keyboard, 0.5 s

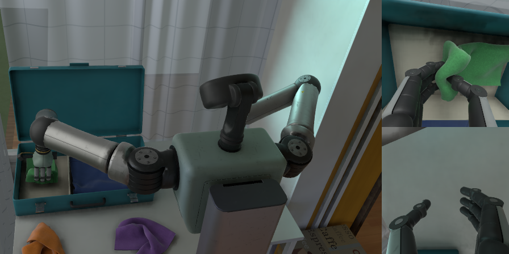R 346 1156 1273, 16 97 15, 11 14 -98, 59, tips 0 -39 145, 23 38 147, 0 38 146, -23 38 147. L -469 1246 1239, -11 99 2, -28 -5 96, 9, tips 0 10 142, 23 -9 145, 0 -17 147, -23 -10 145. Base. Camera 1320, 8 59 80, 99 -13 0

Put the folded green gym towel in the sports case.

L> d5 f20 s17 k8 l4 x9
